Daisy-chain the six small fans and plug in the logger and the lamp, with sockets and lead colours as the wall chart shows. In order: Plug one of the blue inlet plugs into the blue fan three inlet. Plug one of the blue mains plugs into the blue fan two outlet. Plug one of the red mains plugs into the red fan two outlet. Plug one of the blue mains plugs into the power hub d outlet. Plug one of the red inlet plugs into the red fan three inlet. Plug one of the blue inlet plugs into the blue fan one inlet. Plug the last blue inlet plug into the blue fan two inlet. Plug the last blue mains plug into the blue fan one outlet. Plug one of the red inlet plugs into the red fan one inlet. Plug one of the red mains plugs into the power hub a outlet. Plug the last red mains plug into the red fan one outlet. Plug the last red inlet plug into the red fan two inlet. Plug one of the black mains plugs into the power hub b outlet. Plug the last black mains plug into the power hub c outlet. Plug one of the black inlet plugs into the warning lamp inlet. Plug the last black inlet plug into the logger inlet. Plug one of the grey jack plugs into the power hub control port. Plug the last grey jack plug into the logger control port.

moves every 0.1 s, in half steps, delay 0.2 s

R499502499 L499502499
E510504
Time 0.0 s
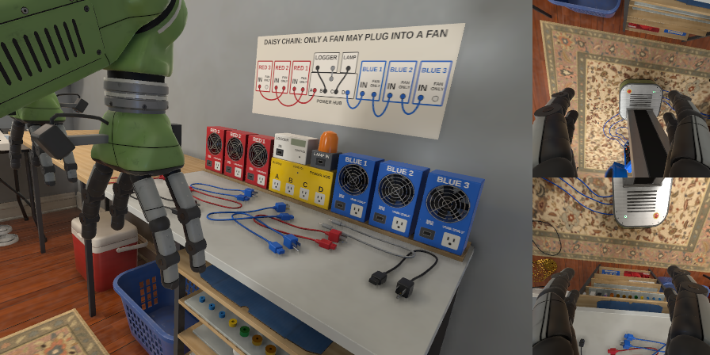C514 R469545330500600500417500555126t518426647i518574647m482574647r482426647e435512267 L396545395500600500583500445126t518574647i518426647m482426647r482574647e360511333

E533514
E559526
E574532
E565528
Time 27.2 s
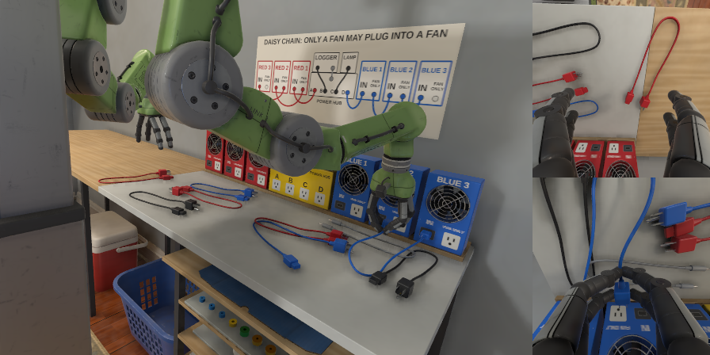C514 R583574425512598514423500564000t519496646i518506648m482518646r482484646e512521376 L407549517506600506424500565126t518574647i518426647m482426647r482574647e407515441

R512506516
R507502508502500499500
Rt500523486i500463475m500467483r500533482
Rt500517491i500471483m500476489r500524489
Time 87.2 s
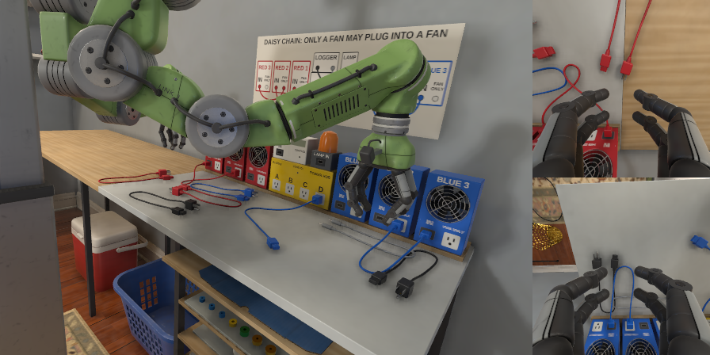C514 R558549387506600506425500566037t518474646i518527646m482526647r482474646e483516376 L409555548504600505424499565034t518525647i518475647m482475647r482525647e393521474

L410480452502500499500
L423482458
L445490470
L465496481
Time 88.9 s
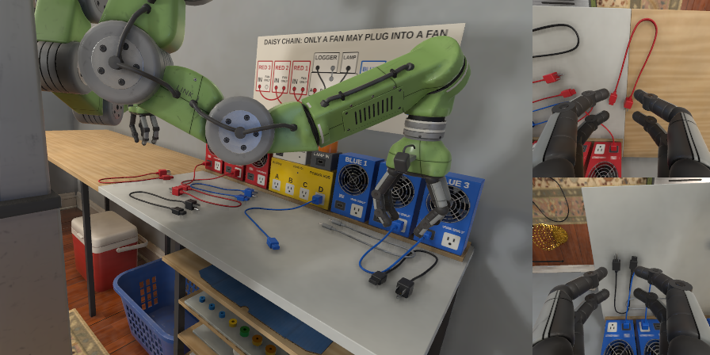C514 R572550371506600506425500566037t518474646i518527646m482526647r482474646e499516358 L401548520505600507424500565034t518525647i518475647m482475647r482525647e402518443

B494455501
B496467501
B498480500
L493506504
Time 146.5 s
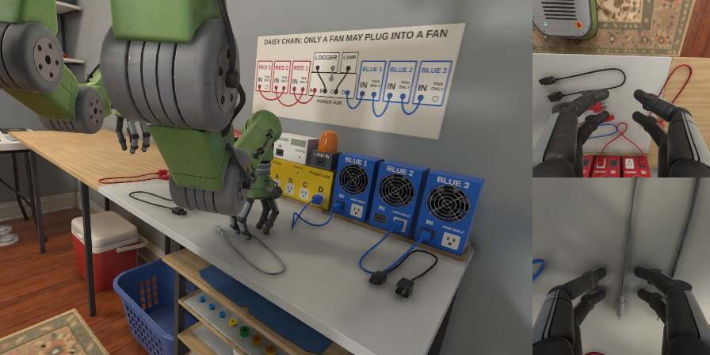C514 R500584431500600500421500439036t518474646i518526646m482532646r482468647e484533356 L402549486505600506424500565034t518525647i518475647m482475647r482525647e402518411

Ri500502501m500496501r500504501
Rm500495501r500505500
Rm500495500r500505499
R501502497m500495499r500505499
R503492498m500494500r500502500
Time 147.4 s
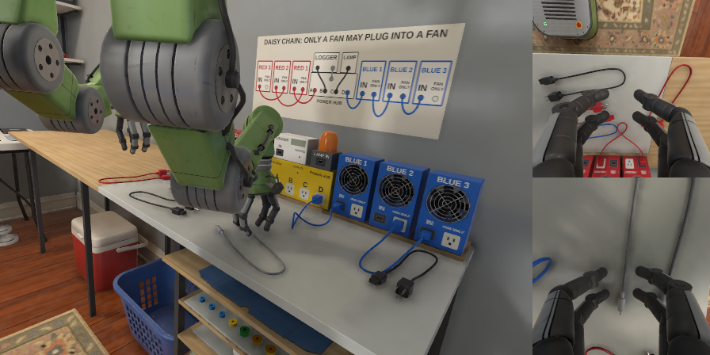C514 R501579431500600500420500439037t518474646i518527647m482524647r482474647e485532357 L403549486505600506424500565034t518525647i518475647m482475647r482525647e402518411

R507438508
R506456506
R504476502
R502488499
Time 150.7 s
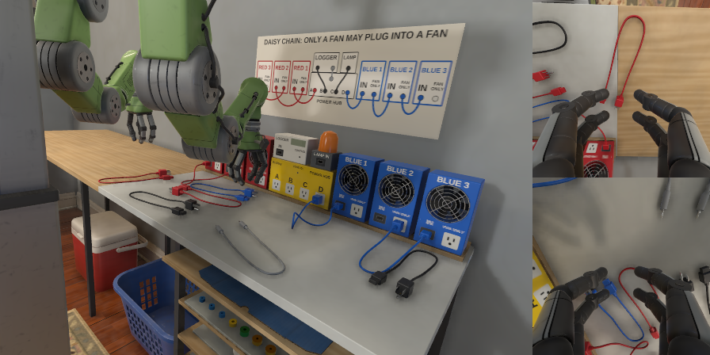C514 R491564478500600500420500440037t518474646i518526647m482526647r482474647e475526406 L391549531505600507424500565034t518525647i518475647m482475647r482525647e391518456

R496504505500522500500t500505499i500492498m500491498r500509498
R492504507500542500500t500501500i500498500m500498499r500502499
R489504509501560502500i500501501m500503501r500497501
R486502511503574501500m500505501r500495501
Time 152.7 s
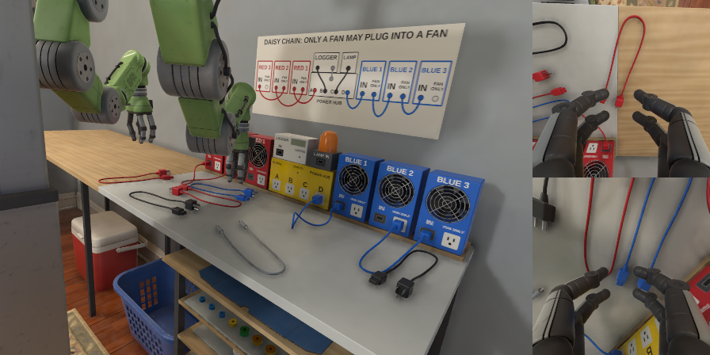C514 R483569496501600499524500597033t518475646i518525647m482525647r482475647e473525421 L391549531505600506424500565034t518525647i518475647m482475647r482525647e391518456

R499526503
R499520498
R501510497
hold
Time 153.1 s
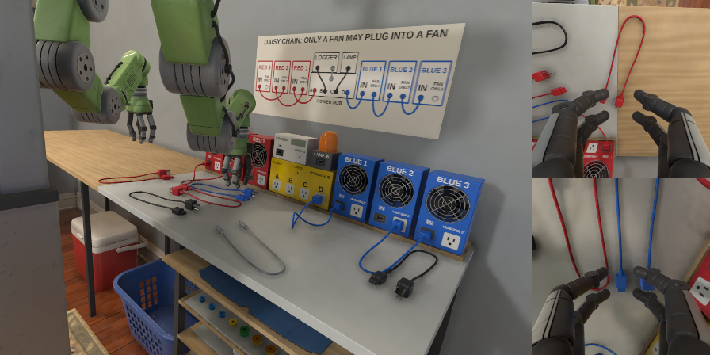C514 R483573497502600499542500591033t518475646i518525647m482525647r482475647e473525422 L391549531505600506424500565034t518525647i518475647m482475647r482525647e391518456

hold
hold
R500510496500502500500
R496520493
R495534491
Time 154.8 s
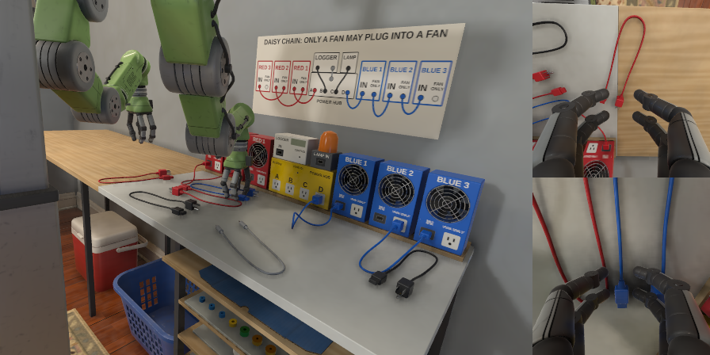C514 R483583497502600499543500590033t518475646i518524647m482525647r482475647e473526420 L391549531505600506424500565034t518525647i518475647m482475647r482525647e391518456

hold
hold
Rt500500501
hold
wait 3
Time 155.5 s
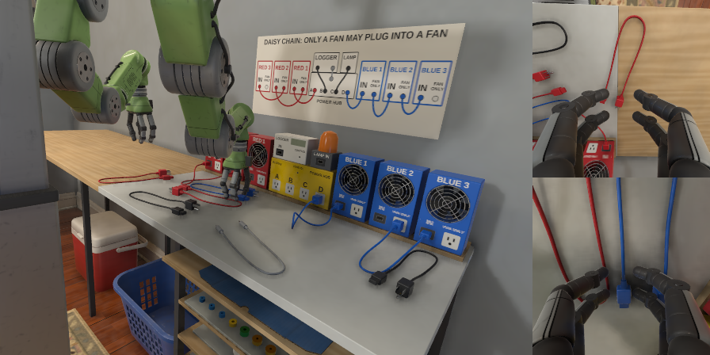C514 R482583496502600499543500590033t518475647i518525647m482525647r482475647e472526420 L391549531505600506424500565034t518525647i518475647m482475647r482525647e391518456

Rt500506500i500495500m500495500r500505500
hold
Rt500506500i500495500m500495500r500505500
Rt500506500i500495500m500495500r500505500
Rt500506500i500495500m500495500r500505500
Rt500506500i500495500m500495500r500505500
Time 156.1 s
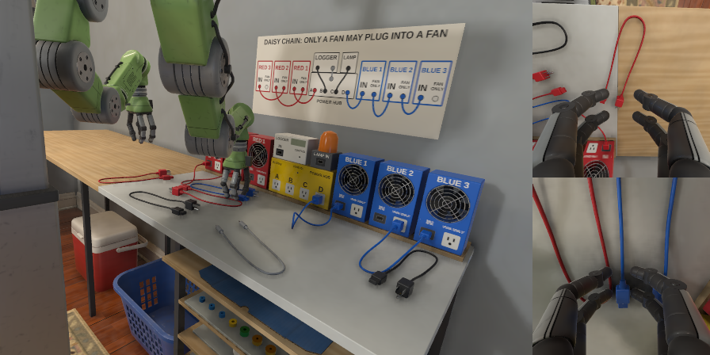C514 R482583496502600499543500590023t518481647i518520647m482520647r482480647e472526420 L391549531505600506424500565034t518525647i518475647m482475647r482525647e391518456

Rt500506500i500495500m500499500r500502500
Rt500506500i500495500r500500499
Rt500506500i500495500
Rt500507500i500495500
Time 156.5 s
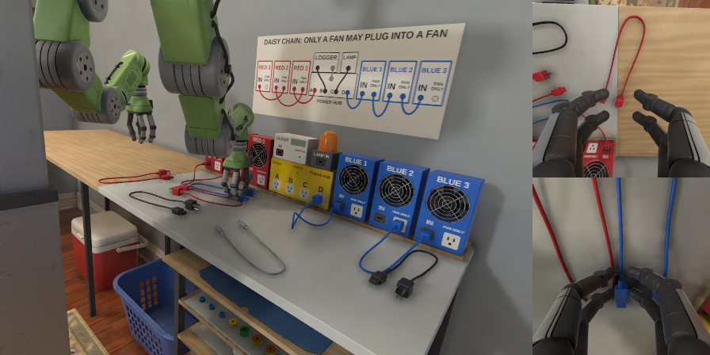C514 R482583496502600499543500590010t518488647i518514647m482518647r482482647e472526420 L391549531505600506424500565034t518525647i518475647m482475647r482525647e391518456

Rt500507499i500495500
Rt500507499i500494500r500499501
Rt500503499i500494500
Ri500493499r500499500
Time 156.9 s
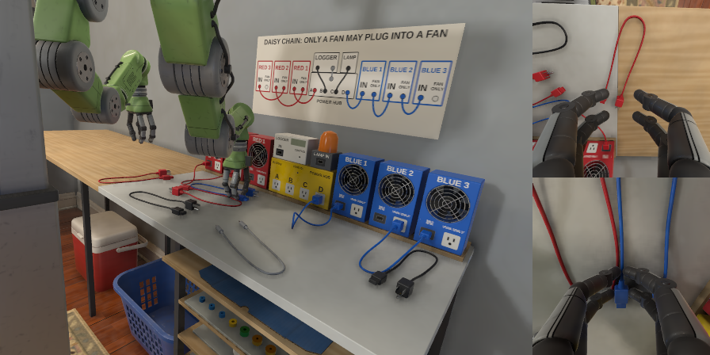C514 R482583496502600499543500591001t518493648i518510647m482518647r482482646e472526420 L391549531505600506424500565034t518525647i518475647m482475647r482525647e391518456

Ri500491499
Rt500509496i500488495m500491497r500509497
Rt500521489i500473484m500475488r500525489
Rt500530481i500461471m500462478r500538479
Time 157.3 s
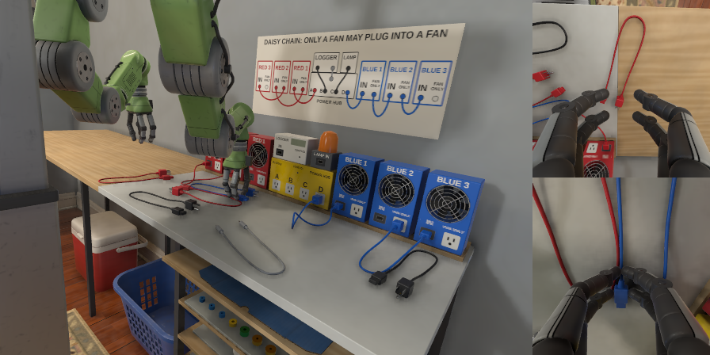C514 R482583496502600499543500590000t518493648i518508649m482518647r482481646e472526420 L391549531505600506424500565034t518525647i518475647m482475647r482525647e391518456

R501498497t500532479i500458467m500460475r500540476
R501488497
R499480498
R500476500
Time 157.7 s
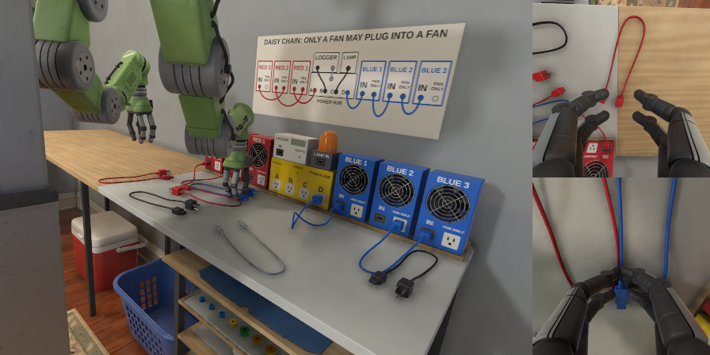C514 R482582496502600499542500591000t518497646i518506647m482515646r482484645e472526420 L391549531505600506424500565034t518525647i518475647m482475647r482525647e391518456

R499482498
R501490497
hold
hold
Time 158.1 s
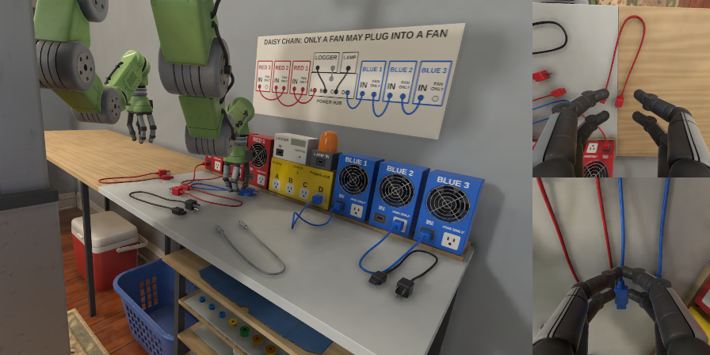C514 R482578496502600500543500590000t518497646i518506648m482515646r482484645e472526420 L391549531505600506424500565034t518525647i518475647m482475647r482525647e391518456

hold
R500492500
R499480498
R501462497500498500500
R503446493500494500500
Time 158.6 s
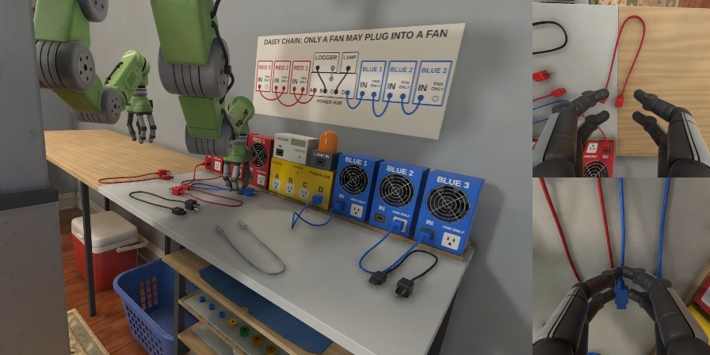C514 R482577496502600499543500590000t518497646i518506648m482515646r482484645e472526420 L391549531505600506424500565034t518525647i518475647m482475647r482525647e391518456

R518428484500488500500
R535422469498482501500
R551436460498478501500
R559456455498476501500
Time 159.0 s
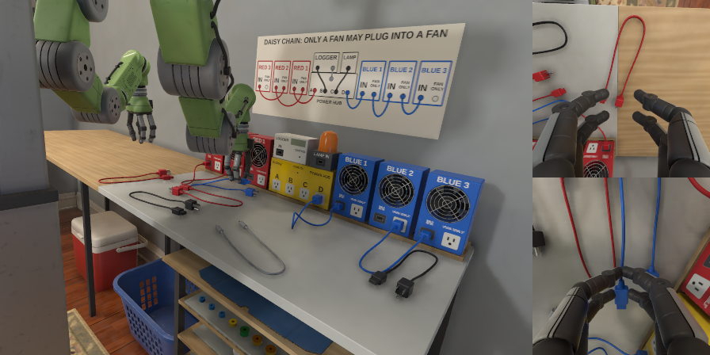C514 R485564494502600500537499593000t518497646i518506648m482515646r482484645e474525420 L391549531505600506424500565034t518525647i518475647m482475647r482525647e391518456

R568468447498474501500
R578474436498472501500
R586478429500468500500
R589482427499466498500
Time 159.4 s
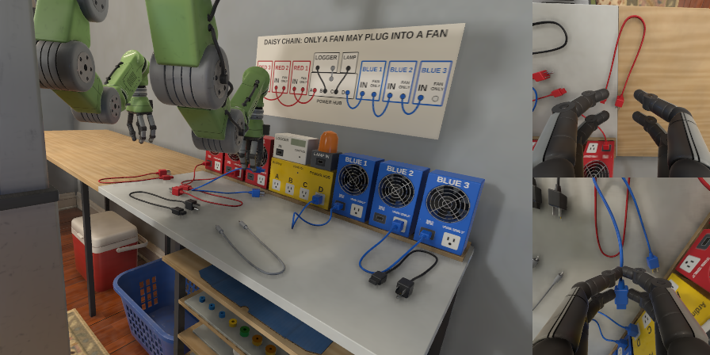C514 R497554485501600500520500598000t518497646i518506648m482515646r482484645e479521413 L391549531505600506424500565034t518525647i518475647m482475647r482525647e391518456

R589486427497464499500
R591492426497462499500
R592498424497462499500
R591502422498462501500
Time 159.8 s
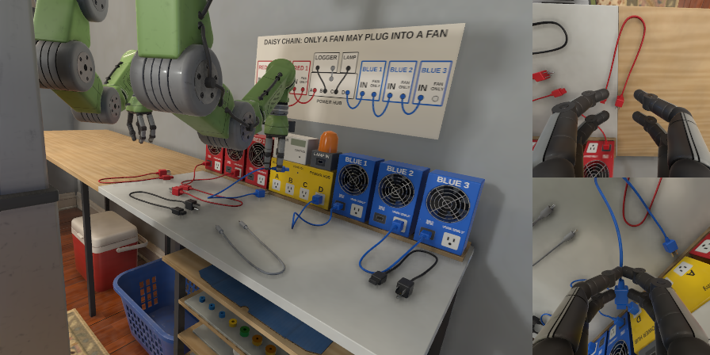C514 R515550470500600501496499600000t518497646i518506648m482515646r482484645e484517404 L391549531505600506424500565034t518525647i518475647m482475647r482525647e391518456

R591506422498462501500
R589510423500462500500
R589514423499462498500
R589514423499464498500
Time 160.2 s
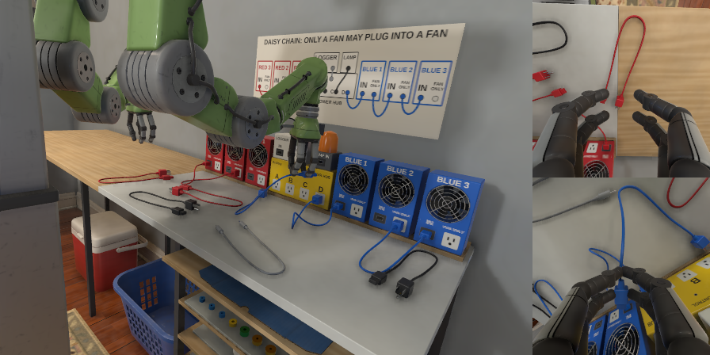C514 R534550455499600501469499595000t518497646i518506648m482515646r482484645e490515397 L391549531505600506424500565034t518525647i518475647m482475647r482525647e391518456

R590516425499464498500
R589524427499466498500
R587540438499468498500
R580562459499470498500
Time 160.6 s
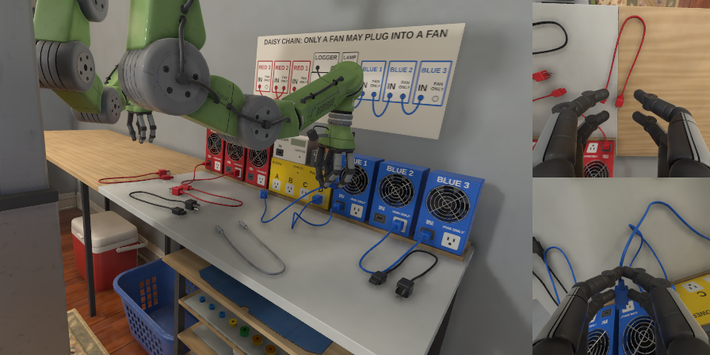C514 R552553439499600501445499584000t518497646i518506648m482515646r482484645e496515392 L391549531505600506424500565034t518525647i518475647m482475647r482525647e391518456

R573578482499472498500
R564582506499476498500
R553570522501482497500
R540546532501490497500
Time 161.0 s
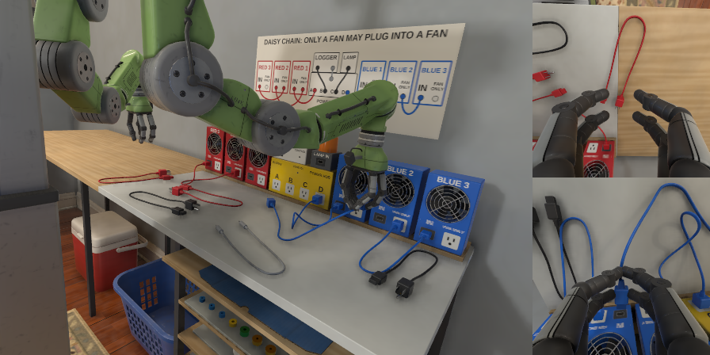C514 R568566432498600500429499571000t518497646i518506648m482515646r482484645e506517393 L391549531505600507424500565034t518525647i518475647m482475647r482525647e391518456

R530524531501496497500
R520510525
R512506516
R505502509
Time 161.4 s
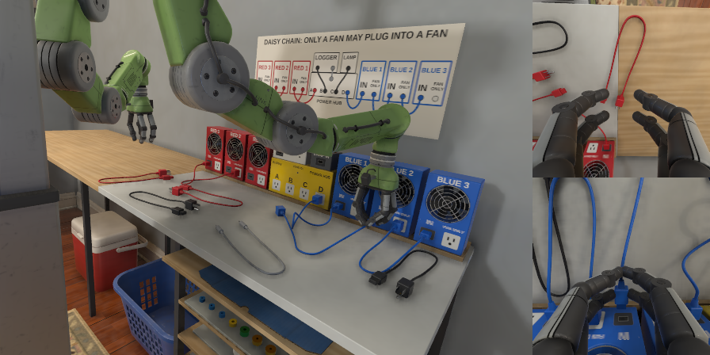C514 R577574438498600499424499565000t518497646i518506648m482515646r482484645e512515398 L392549531505600507424500565034t518525647i518475647m482475647r482525647e391518456

R502502503
Re498456501
hold
hold
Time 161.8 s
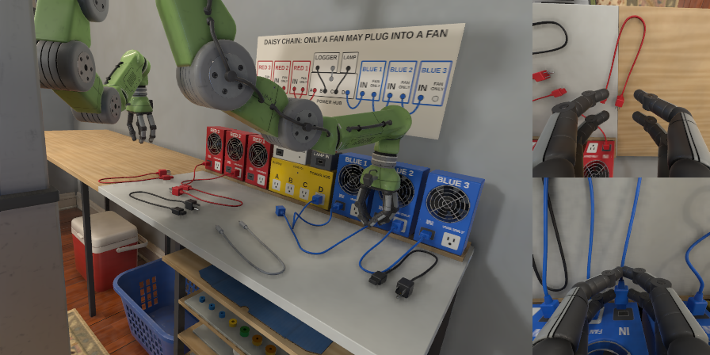C514 R578575440499600499425500566000t518497646i518506648m482515646r482484645e513514399 L391549531505600507424500565034t518525647i518475647m482475647r482525647e391518456

hold
hold
R497500499
R498500501
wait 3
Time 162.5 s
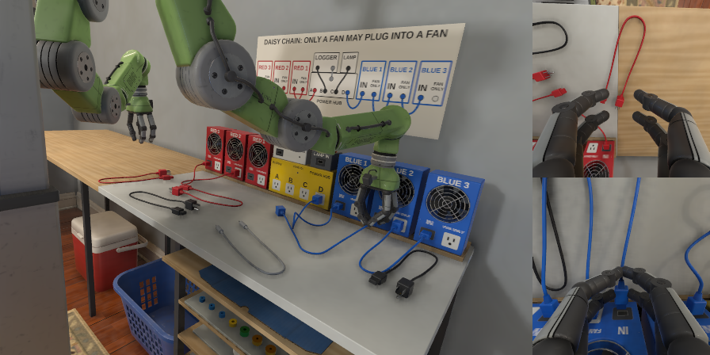C514 R578574440499600499425500566000t518497646i518506648m482515646r482484645e513514399 L391549531505600507424500565034t518525647i518475647m482475647r482525647e391518456

R502502503498496501500
R506502510497494502500
R510500513497494502500
R510500513
R508502509
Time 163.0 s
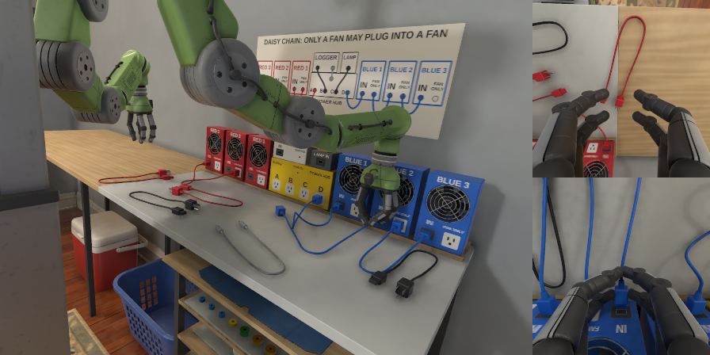C514 R579574442498600498423500563000t518497646i518506648m482515646r482484645e515512401 L391549531505600507424500565034t518525647i518475647m482475647r482525647e391518456

R507500508
R505500504
R504500507502500499500
hold
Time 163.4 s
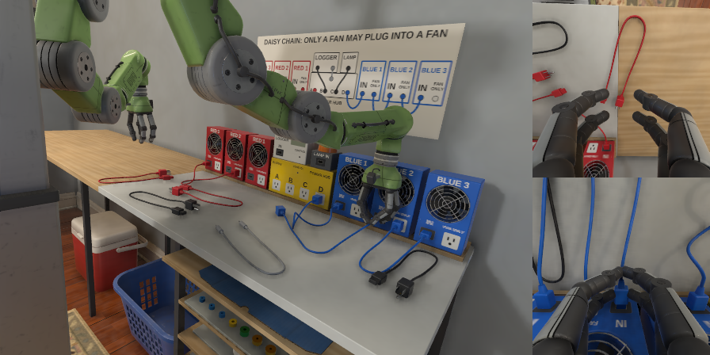C514 R580574443498600497422500563000t518497646i518506648m482515646r482484645e517510403 L391549531505600507424500565034t518525647i518475647m482475647r482525647e391518456

hold
hold
hold
R503500505502500496500
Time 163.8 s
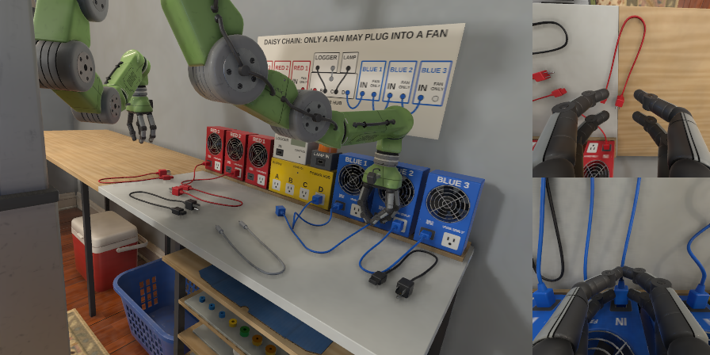C514 R581575444498600498423500563000t518497646i518506648m482515646r482484645e517510403 L392549531505600507424500565034t518525647i518475647m482475647r482525647e391518456

R505502509506500494500
R509502511
R510500513
R512498516
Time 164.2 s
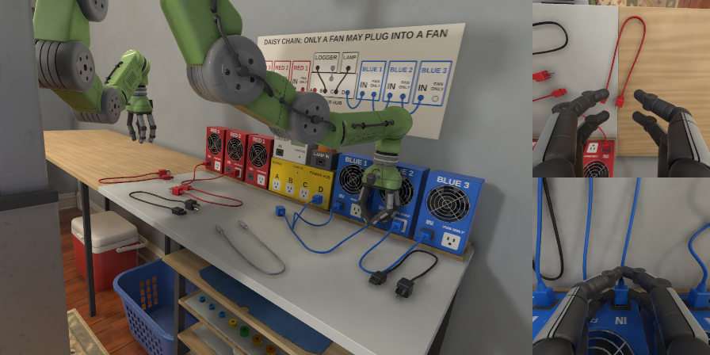C514 R581575444500600500423500564000t518497646i518506648m482515646r482484645e517511402 L391548531505600507424500565034t518525647i518475647m482475647r482525647e391518456

R514500515
R510500513
hold
hold
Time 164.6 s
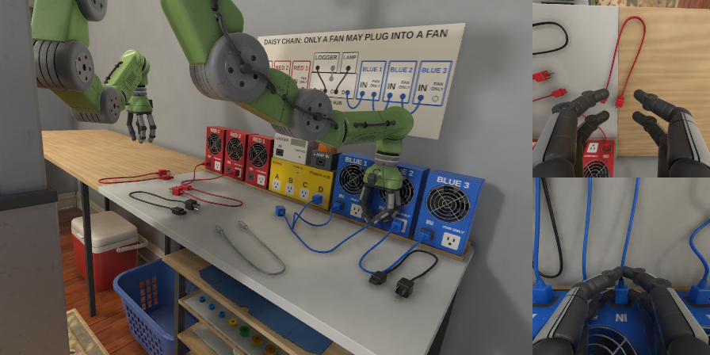C514 R582575445500600499423500564000t518497646i518507648m482515646r482484645e518510403 L391548530505600507424500565034t518525647i518475647m482475647r482525647e391518456

hold
R503500505
R500500500
R496500498
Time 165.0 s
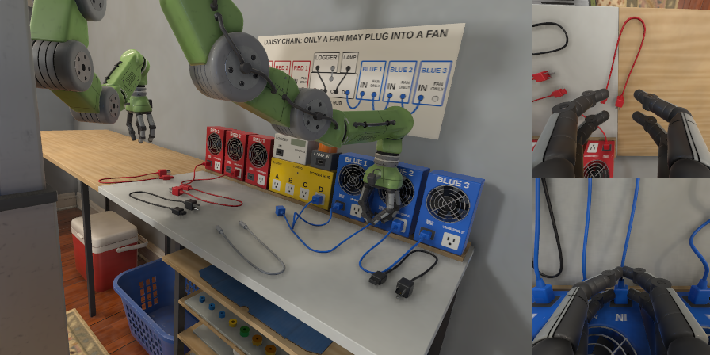C514 R582575445500600500423500564000t518497646i518507648m482515646r482484645e518510403 L391548530505600507424500565034t518525647i518475647m482475647r482525647e391518456

R495500496
hold
hold
Rt500528481i500459469r500538477
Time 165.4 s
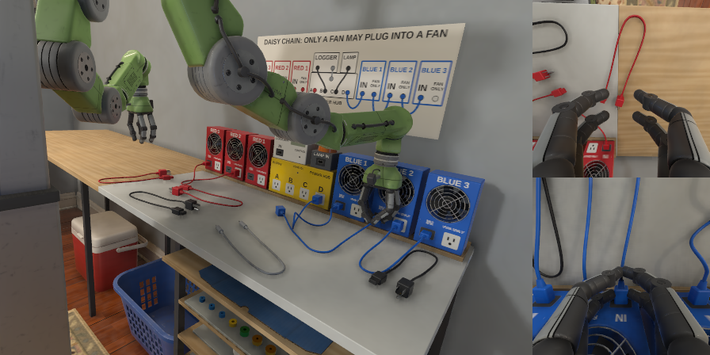C514 R582575445501600500423501563000t518497646i518507648m482515646r482484645e517512402 L392549531505600506424500565034t518525647i518475647m482475647r482525647e391518456

R498500501t500517488i500471479m500471484r500529485
Rt500495497i500497494m500492496r500508496
Rt500479501i500517499m500509501r500492501
Rt500477501i500521500m500512501r500490501
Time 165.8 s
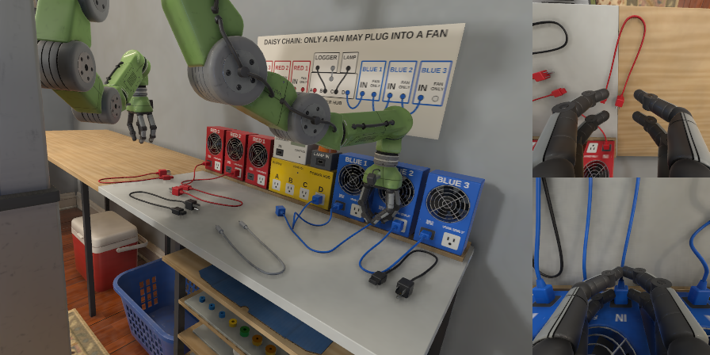C514 R582575445500600500423500563000t519496645i518507646m482515646r482483646e517511402 L392549531505600507424500565034t518525647i518475647m482475647r482525647e391518456

R500502500t500480502i500523502m500512501r500490501
Rt500493501i500510501m500507501r500494501
Rt500499500i500502500m500502500r500498500
Rm500499500
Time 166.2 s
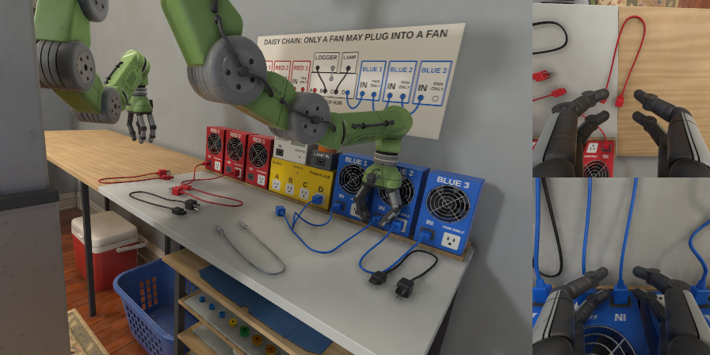C514 R582575445501600500422500563039t519473647i518528647m482527647r482474646e517511402 L391549531505600507424500565034t518525647i518475647m482475647r482525647e391518456

R498500497
R496492493
R488480488
R478462487
R461452489502496499500
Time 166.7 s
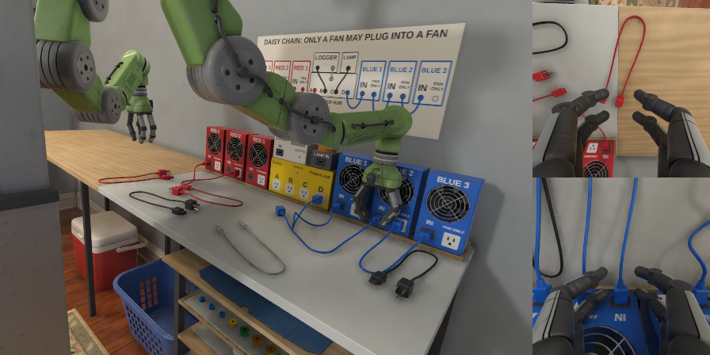C514 R581573444501600500423500563036t519474646i518526647m482526647r482474646e516512401 L392549531505600507424500565034t518525647i518475647m482475647r482525647e391518456

R436454502502484499500
R411468514503470498500
R398484529505458497500
R395496535506450499500
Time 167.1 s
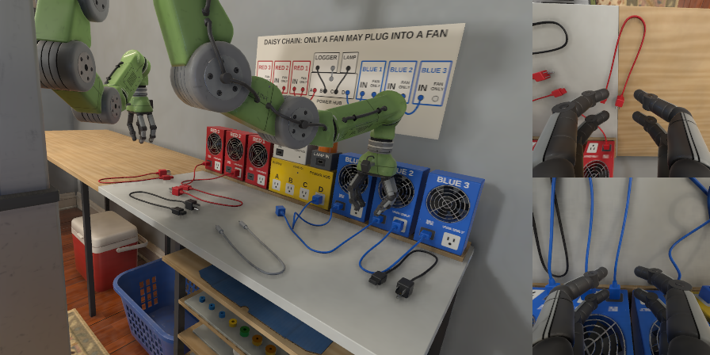C514 R572564444502600502418501558036t519474646i518526647m482526647r482474646e506515398 L391549531505600507424500565034t518525647i518475647m482475647r482525647e391518456

R394502538509444499500
R396504540509442499500
R396506540509442499500
R396506540510444501500
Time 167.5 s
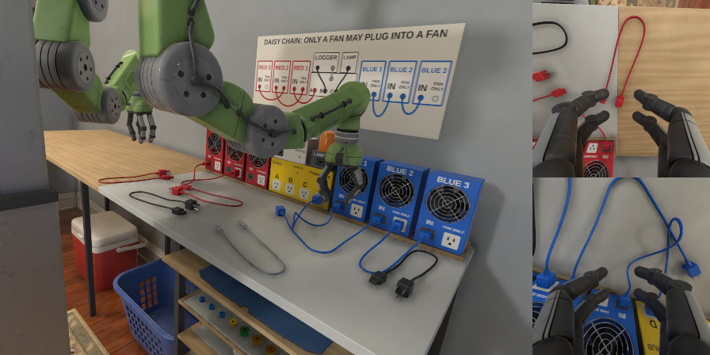C514 R550563451503600508403501526036t519474646i518526647m482526647r482474646e492520394 L391549531505600506424500565034t518525647i518475647m482475647r482525647e391518456

R399512538508450502500
R406520538508456502500
R427534530507466503500
R451546520505476504500
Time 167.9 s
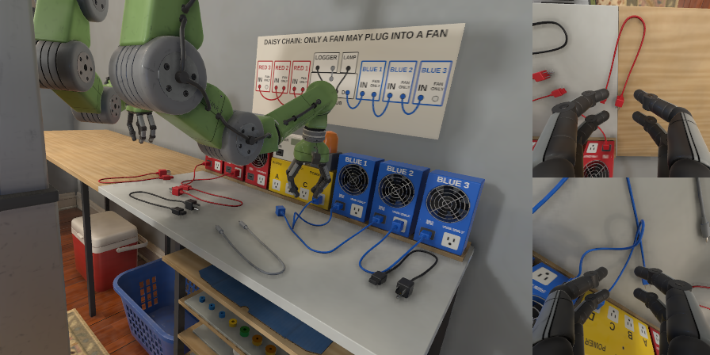C514 R529564459499599514401501488036t519474646i518526647m482526647r482474646e483523391 L391549531505600506424500565034t518525647i518475647m482475647r482525647e391518456

R477542509504488502500
R494532501
R499518498
R501508497
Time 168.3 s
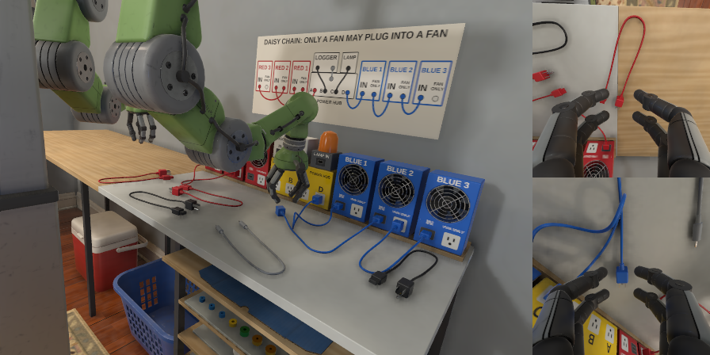C514 R521572464496599517403500474036t519474646i518526647m482526647r482474646e481526390 L391549531505600506424500565034t518525647i518475647m482475647r482525647e391518456

hold
hold
hold
R498512497
R500522496
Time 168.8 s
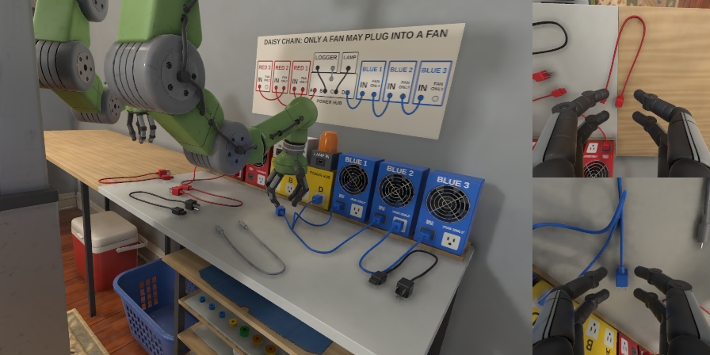C514 R521573463496598517403500474036t519474646i518526647m482526647r482474646e481527390 L391549531505600506424500565034t518525647i518475647m482475647r482525647e391518456

R500536496
R501540497
R498538497
R498526497
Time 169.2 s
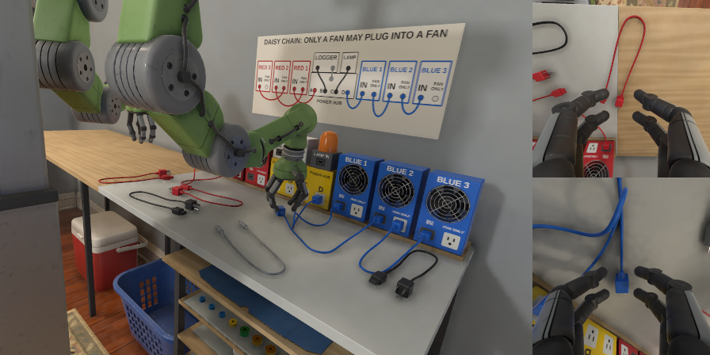C514 R521579463495598517403500474036t519474646i518526647m482526647r482474646e480528389 L391549531505600507424500565034t518525647i518475647m482475647r482525647e391518456

R499516498500500500500
hold
hold
R501502497
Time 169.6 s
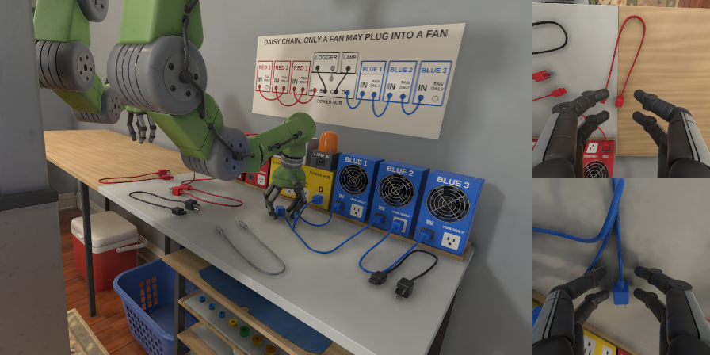C514 R520583463495599517403500474036t519474646i518526646m482526647r482474646e480529389 L391549531505600506424500565034t518525647i518475647m482475647r482525647e391518456

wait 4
Rt500502500i500497500m500497500r500502500
Rt500504500i500495500m500495500r500504500
Rt500504500m500495500
Rt500504500i500495500m500495500r500504500
Rt500504500i500495500m500495500r500504500
Rt500504500i500495500m500495500r500504500
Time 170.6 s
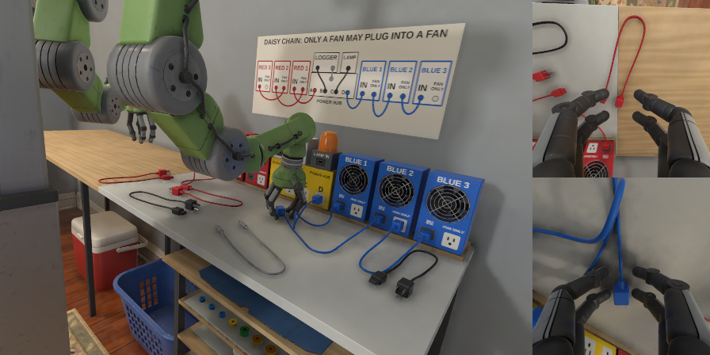C514 R521583463495599517403500474028t519478646i518522646m482522647r482477646e480529389 L391549531505600506424500565034t518525647i518475647m482475647r482525647e391518456

Rt500504500i500495500m500495500r500504500
Rt500504500i500495500m500498500r500504500
Rt500504500i500495500m500500499r500499500
Rt500504500i500495500m500500499
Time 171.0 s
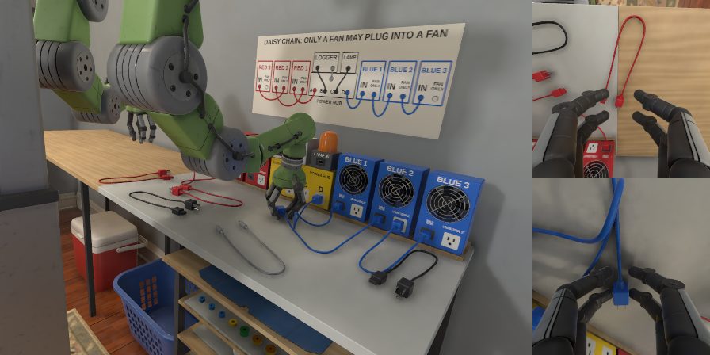C514 R521583463495599517403500474018t519482646i518517646m482518647r482480647e480529389 L391549531505600506424500565034t518525647i518475647m482475647r482525647e391518456

Rt500504500i500495500
Rt500504500i500495500
Rt500504500i500495500
Rt500504500i500495500
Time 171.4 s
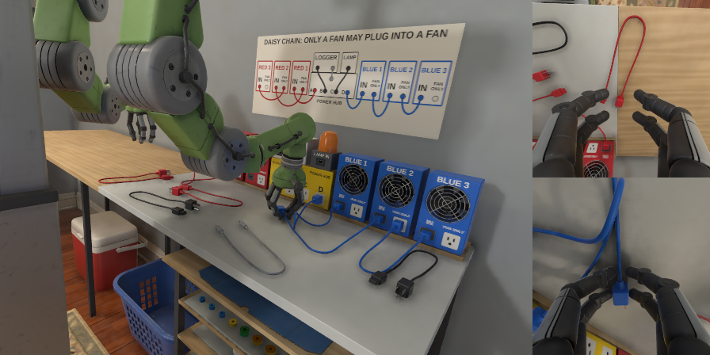C514 R521583463495598517403500474008t519487646i518511646m482518646r482479647e480529389 L391549531505600506424500565034t518525647i518475647m482475647r482525647e391518456

Rt500504500i500495500
Rt500505500i500495500
Rt500506500i500494500
Rt500506499i500493499
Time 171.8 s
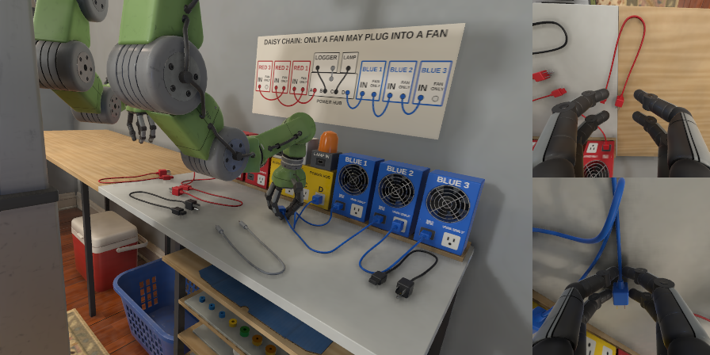C514 R520583463495599517403500474001t519490647i518508647m482518646r482479647e480529389 L391549531505600506424500565034t518525647i518475647m482475647r482525647e391518456

Rt500513494i500482491m500484495r500516495
Rt500524486i500466479m500468485r500532485
Rt500532478i500456466m500458474r500542475
R499494498t500531480
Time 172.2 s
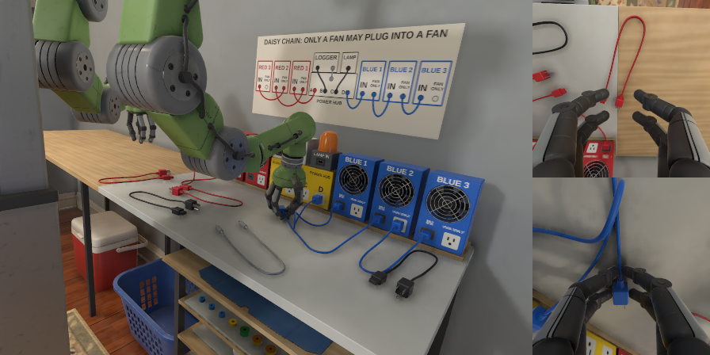C514 R520583463495599516403500474000t519492648i518507648m482516646r482481646e480529389 L391549531505600507424500565034t518525647i518475647m482475647r482525647e391518456

R499480498t499524486i500465476m500467482r500534483
R499458498500504500500t500518491i500474485m500476489r500525489
R497442495500510500500t500514493i500480489m500481492r500520492
R493424481500520500500t500516492i500477487m500479490r500522491
